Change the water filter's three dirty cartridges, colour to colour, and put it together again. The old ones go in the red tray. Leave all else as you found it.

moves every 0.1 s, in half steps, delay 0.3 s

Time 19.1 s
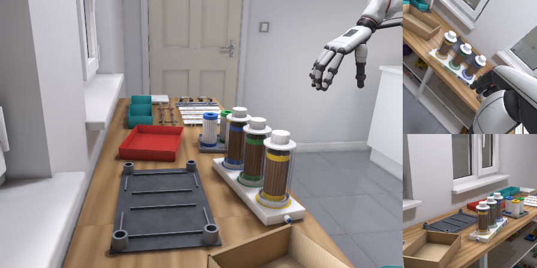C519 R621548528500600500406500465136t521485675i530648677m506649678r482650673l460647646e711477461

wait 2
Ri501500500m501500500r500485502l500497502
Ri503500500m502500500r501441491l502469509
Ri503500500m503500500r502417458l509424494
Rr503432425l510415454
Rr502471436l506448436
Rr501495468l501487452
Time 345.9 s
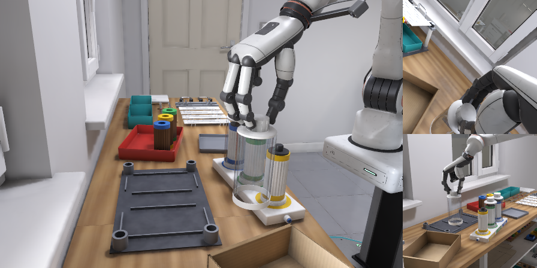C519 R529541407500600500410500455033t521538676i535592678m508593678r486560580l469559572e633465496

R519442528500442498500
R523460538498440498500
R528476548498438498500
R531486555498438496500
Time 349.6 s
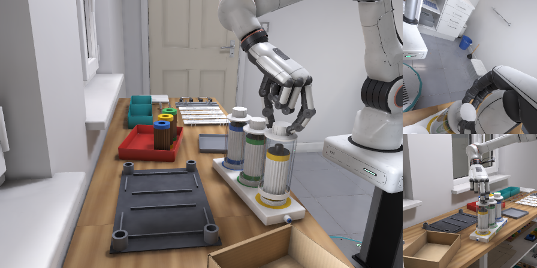C519 R551559443500600501581500442033t521538676i534592678m508593678r485561579l469559572e614471496

hold
R500498502
R500496502
hold
hold
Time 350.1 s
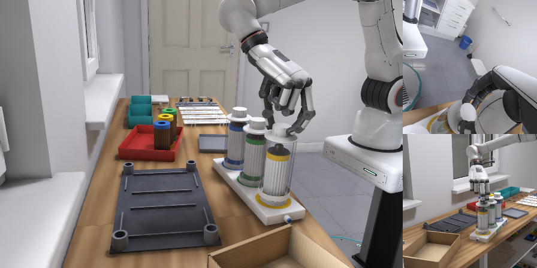C519 R551559443500600500581500442033t521538676i534592678m508593678r485561579l469559572e614471496

hold
R504502504
R504506504
R504506504
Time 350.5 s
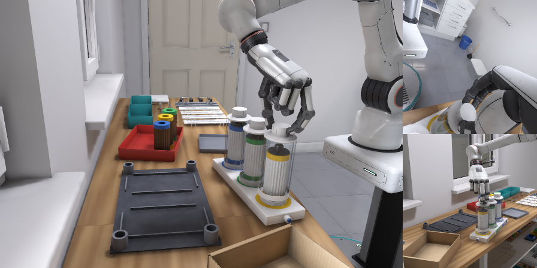C519 R551559443500600500581500442033t521538676i534592678m508593678r485561579l469559572e614471496

R504504504
R502504504i495472490m500477490
R502504502
R502506502
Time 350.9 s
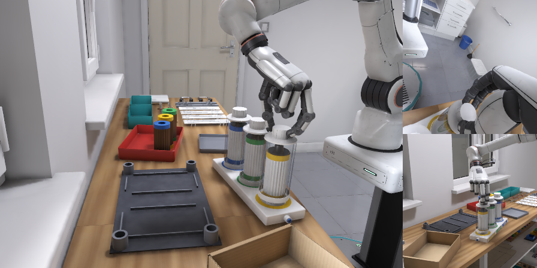C519 R551560443500600500581500442033t521538676i534592678m508593678r485561579l469559572e614471497

R504506502
hold
hold
R504498504
R504490504
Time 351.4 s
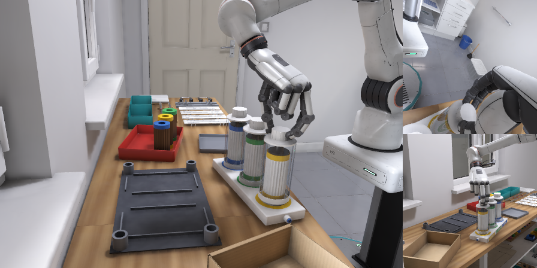C519 R551561443500600500581500442034t521537676i533592678m508593678r485561579l469559572e614471496

hold
R506490503
R506494503
R504498504
R500504502
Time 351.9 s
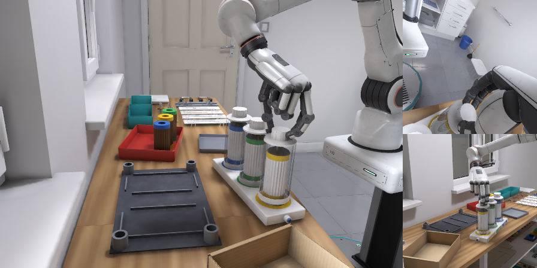C519 R551561443500600500581500442034t521537677i533592678m508593678r485561579l469559572e614471496

R500506500
hold
hold
hold
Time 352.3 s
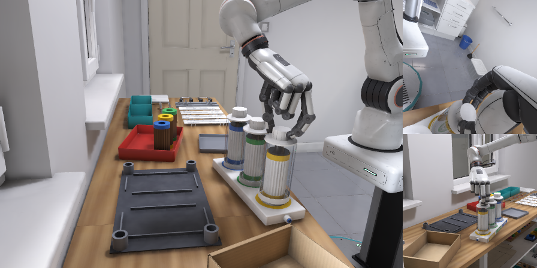C519 R551561443500600500581500442034t521537676i533592678m508593678r485561579l469559572e614471497

R502504502500526500500t505542485i497476491m500480492
R500502502500554500500t504535489i497479493m500484494
R500502504500576500500t504530491i497482494m500486495
R500500502498590502500t504527493i497484495m500488496
R500500502498598502500t505525494i497485496m500489496
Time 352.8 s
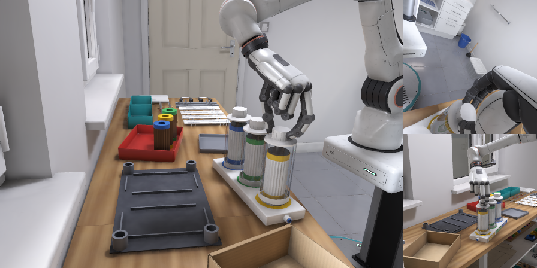C519 R551561443500600501577501436034t521537676i533592678m509593678r485561579l469559572e615471497

R498500502498598502500
R498500502500590504500t505529492i497484495m500488495
R500500504500580504500t504532491i497482494m500487495
R500500504500570504500t504533490m500486495
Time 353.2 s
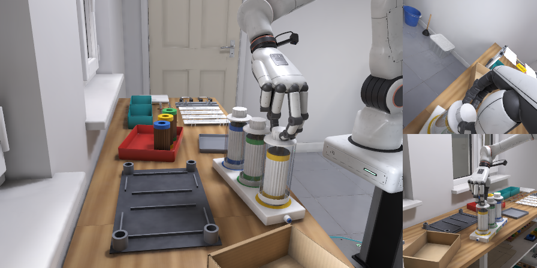C519 R551561442501600501524501403035t520536677i533592678m509593678r485561579l469559572e630465505

R500500504500558504500t504534490i497481494
R500500504500550504500
R500502504500546502500
R500502504502546502500t504532490i497482494
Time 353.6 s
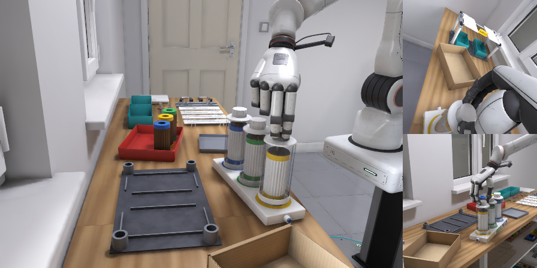C519 R550561442501600501464501407035t521537677i533592678m509593678r485561579l469559572e647462510

R500502504502542502500
R501502506502540502500
R501502506502538502500t504534490i497481494
R500502504502538502500t504535489i497479493m499484494
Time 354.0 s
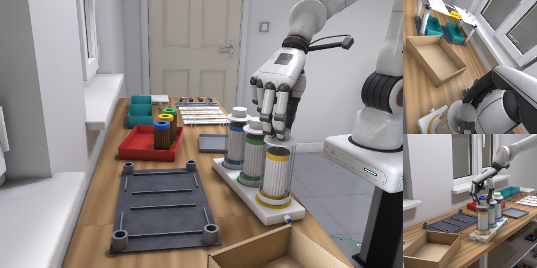C519 R550561442501600500433501426035t521537677i533592678m509593678r485561579l469559572e655462514

R500502504502538500500
R501502506502540500500
R501502506502540502500
R501502506502542502500
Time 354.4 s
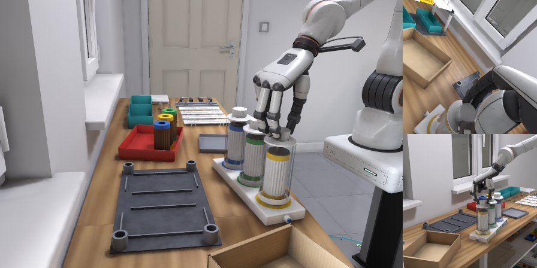C519 R550561442500600500415500448034t521537677i534592678m509593678r485561579l469559572e658462516

R501502506502542500500
R500502504502548500500
R501500506502562500500
R501500506502576500500
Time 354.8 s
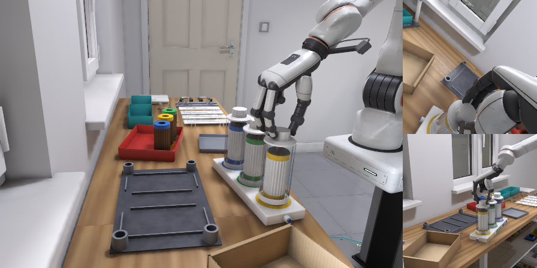C519 R551561442500600499403500475034t522537677i534592678m509593678r485561579l469559572e657462517

R500500504502586500500
R500500504502592500500
R500500504504596500500
R500500502504596498500t502534489i497481493m500486494
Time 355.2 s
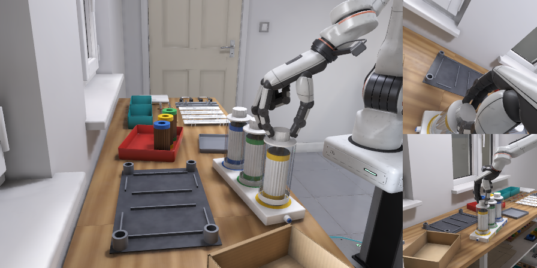C519 R551561442500600499402500520034t522537677i534592678m509592678r485561579l469559572e651462512

R500498502502598498500
R500498504500596498500
R502498502502596498500t504536489i496480494m500485494
R502498502502596498500t504537488m500484494
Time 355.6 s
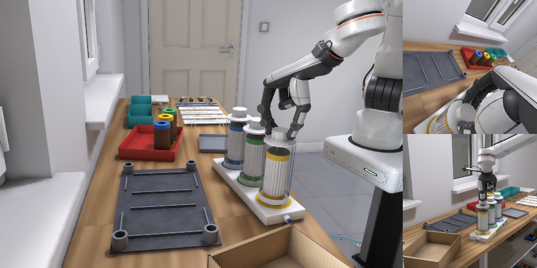C519 R550562442499600500439500579034t521537677i534592678m509592678r485561579l469559572e638464495

R500498502500596498500
R502498502498594498500
R502498502498582498500t505535489
R500498500498568498500
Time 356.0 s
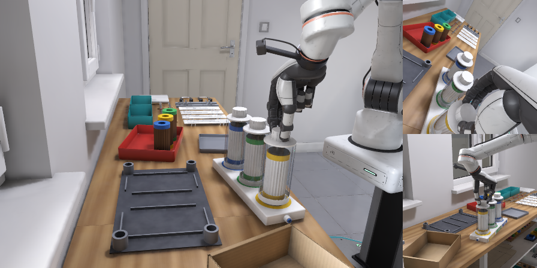C519 R550562443499600500508500600034t520537677i533592678m509593678r485561579l469559572e623472482

R500498500498540498500t505533490i497481494m499485494
hold
Rt505532490
hold
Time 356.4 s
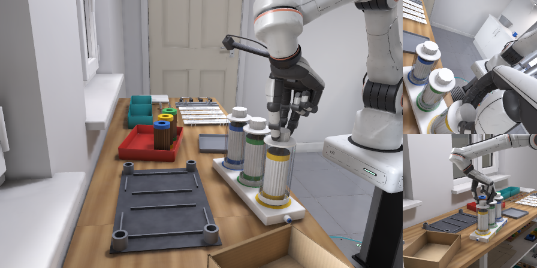C519 R551562443499600501565500576034t520537677i533592678m510593678r485561579l469559572e611478479

Rt503526493i498484495m500488495
Rt501510498i499494498m500495498
R500496500t500499500i500501500m500501500
R500494502500496500500t500499500i499501500m500501500
R502496502t500498500i499501500m500501500
R502496502498496500500t500498500i499501500m500501500
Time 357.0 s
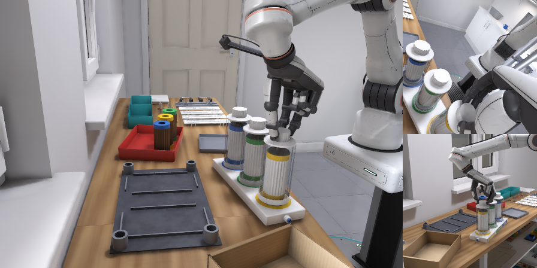C519 R551562443500600500570500572035t521537677i534593678m509594678r485561579l469559572e610479479

R502498502498494500500t500495500i500505500m500504500r500499501l500499501
R500498502500472500500t500491500i500511499m500510499r500498506l501498505
R500498504500444500500t500494500r500498505l501498504
R504498504500420500500i500505500m500505500r500498509l501498508
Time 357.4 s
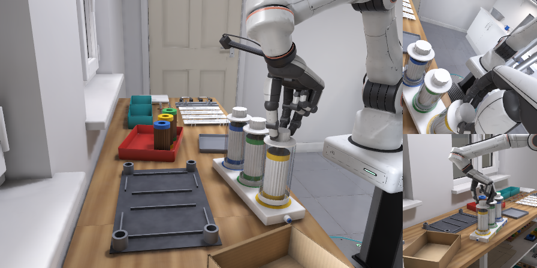C519 R550561442500600500568500573041t521534677i533597679m509597679r485561579l469559572e610479479

R504498504500404500500i500499500l500499505
R502498502500394500500i500498500m500499500r500499507l500500504
R500496502500394502500i500499500r500500503l501500502
R500496502500394502500r500500503l501500502
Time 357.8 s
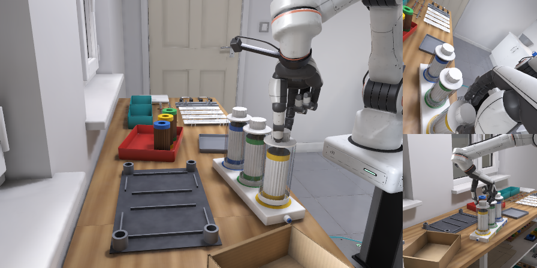C519 R551562443501600500528500596058t521527677i533607678m509606678r486558588l469556580e616475479

R502496504500394502500l501500502
R502498504500394502500l501500502
R502498504498396502500
R502498504498398500500
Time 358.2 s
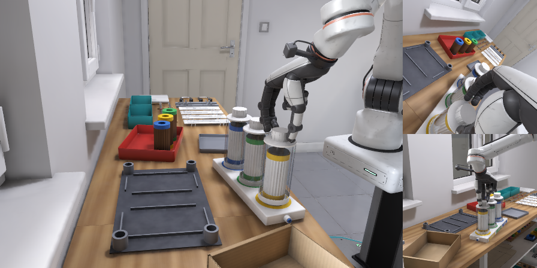C519 R550562442501600501451500587057t521527677i533605678m509605678r486558593l469556583e632467489

R502498504498400500500
R502498502496416502500
R500496502496436502500
R500498502498448500500
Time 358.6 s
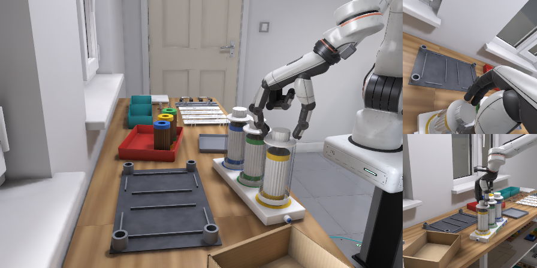C519 R551562443501600502404501528057t521527677i533605678m509605678r486557594l470556584e647462507

R500498502498450500500
R500498502496452500500
R500498504496458500500
R500498504498462500500
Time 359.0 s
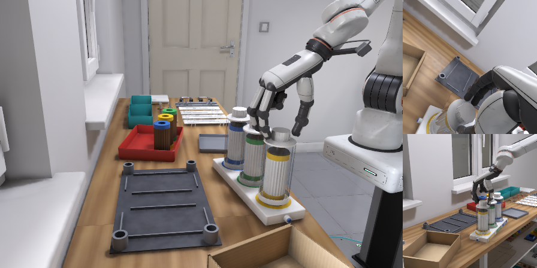C519 R551562442501600502402501480057t521527677i533605678m509605678r486557594l470556584e656462516

R500498502498464500500
R498498502498464500500
R498498502498462500500
R500498500498460498500
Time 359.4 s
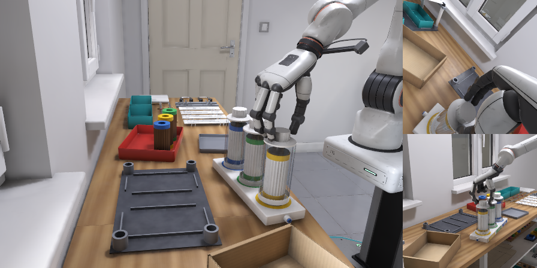C519 R551562443500600502413501450057t521527677i533605678m509605678r486557594l470556584e658462517

R500498500496460498500
R498498502496460498500
R500498502498460498500
R500498500498458500500
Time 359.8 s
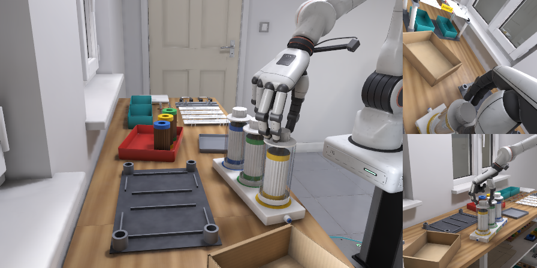C519 R551561443500600501431501427057t521527677i533605678m509605678r486557594l470556584e657462515

R500498500498450500500
R500498502498442498500
R500498502500438498500
R498500502500428498500
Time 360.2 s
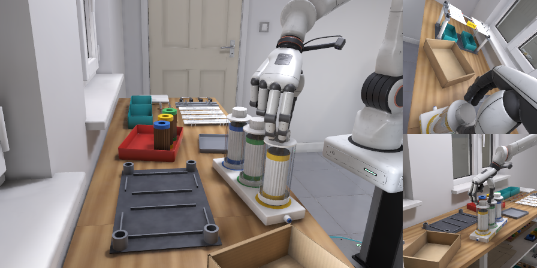C519 R550561443499600500458500409057t521527677i533605678m509605678r486557594l470556584e651462512

R498500502500414496500
R500500502500406496500
R500500502502400496500
R500500502502404496500
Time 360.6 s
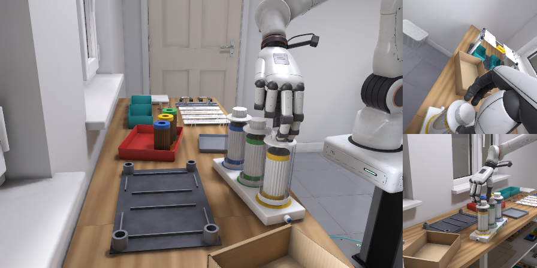C519 R550561443498600500509500400057t521527677i533605678m509605678r486557594l470556584e639463508

R500500502502420496500
R500500502504446496500
R502500502504476498500
R502500502
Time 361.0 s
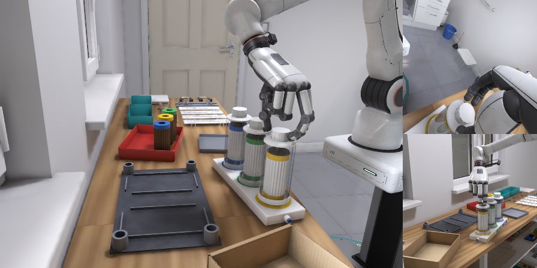C519 R550561443498600498572500431057t521527677i533605678m509605678r486557594l470556584e618469500

R502498502502500498500
hold
hold
R502500504t500506500i500494500m500495500
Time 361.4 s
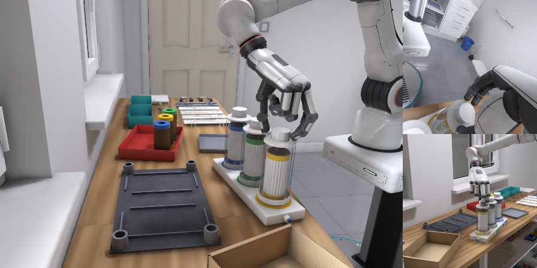C519 R550561443500600499583500445057t521527677i533605678m509605678r486557594l470556584e613472496

R502502504500502500500t500512500i500488500m500489500
Rt500512500i500487500m500488500
R502500502500502500500t500501500i500499500m500499500
Rt501512497i499494498m500496498r500500498l500500499
